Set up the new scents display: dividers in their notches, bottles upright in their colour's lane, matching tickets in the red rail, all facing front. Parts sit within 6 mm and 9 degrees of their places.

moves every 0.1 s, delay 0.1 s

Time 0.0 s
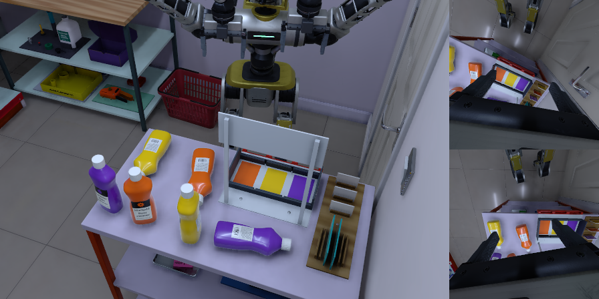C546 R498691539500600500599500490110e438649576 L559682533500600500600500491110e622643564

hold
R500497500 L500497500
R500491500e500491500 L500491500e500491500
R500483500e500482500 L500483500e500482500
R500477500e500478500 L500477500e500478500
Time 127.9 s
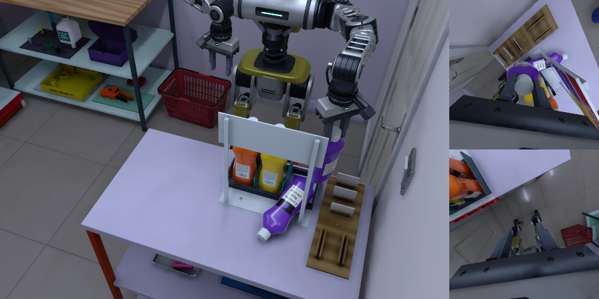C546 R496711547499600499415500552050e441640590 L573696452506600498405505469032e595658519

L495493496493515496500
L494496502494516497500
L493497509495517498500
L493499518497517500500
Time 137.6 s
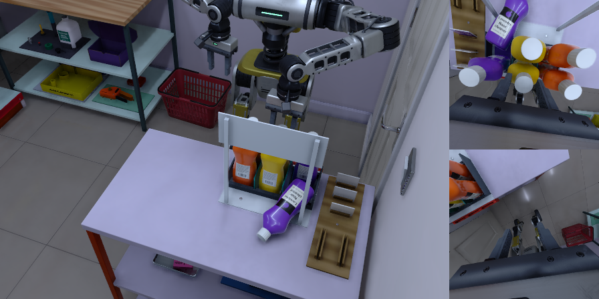C546 R493711547500600499416501555053e439641591 L543723486494599487408500540049e612660520

R459502513502514496500 L502464514500498500500
R453502514502517495500 L505469529500494500500
R452502515501518495500 L507479543500490500500
R452502515501518496500 L507487550500488500500e514482513
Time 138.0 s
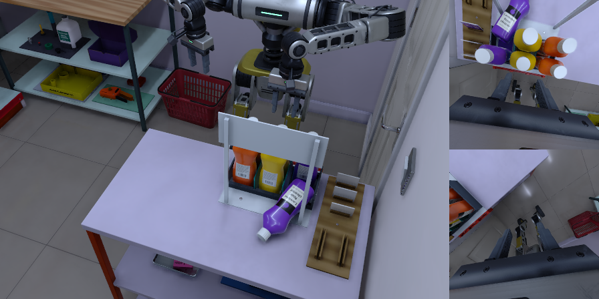C546 R473712554509600500433505574053e425652611 L545709498495599486405500532049e617652524

R451503515502517496500 L507492553501487500500
R450502514502517495500 L507495553501485500500
R450502514502518495500 L508496553501484500500
R450502514502518496500 L508497553501483500500
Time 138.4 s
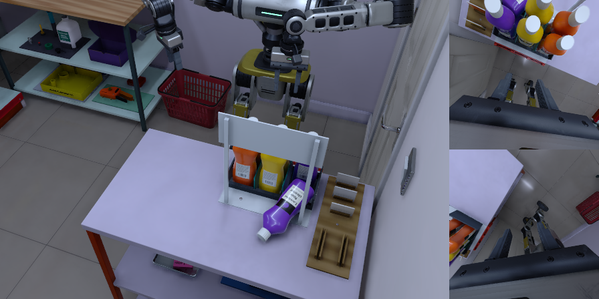C546 R454713559516599500452508588053e420662625 L548706518498599485401500514049e620646528

R450502514502518496500 L508497553501482499500e497481512
R450502514502518496500 L507498550501483499500e494479513
R450502514502517496500 L506499545501486500500
R450502514502517496500 L504499533501490500500
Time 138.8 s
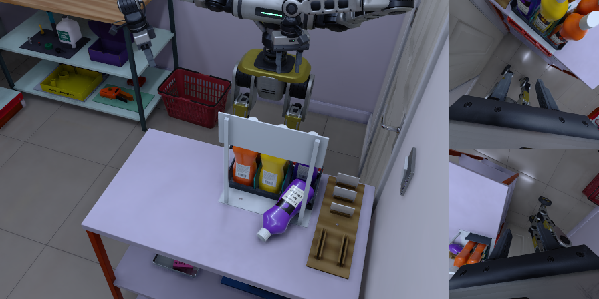C546 R432714566523597497478508597053e419674637 L551705540502599485401500489049e620639534

R450502513502518495500 L503499520501493500500
R449501513502518495500 L501500509
R450501513502517496500 L500500503
R453501512502516497500
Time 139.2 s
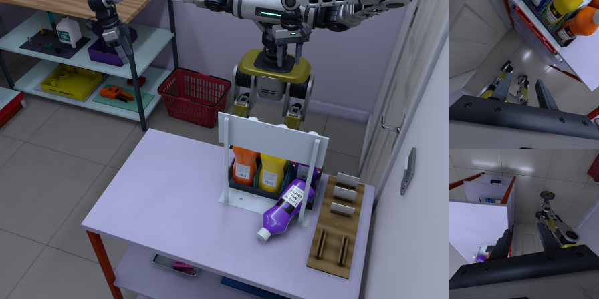C546 R411715572530595493505505600053e419679641 L552705548503599486402500480049e618635536

R458501511502515497500
R469500507501511498500
R481500504500507499500
R491499501500503500500
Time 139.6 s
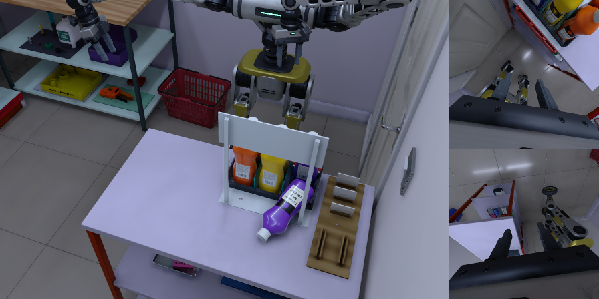C546 R395716577533594489525503597053e419678640 L552705548503599486402500481049e618635536

hold
hold
hold
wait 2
R500501499
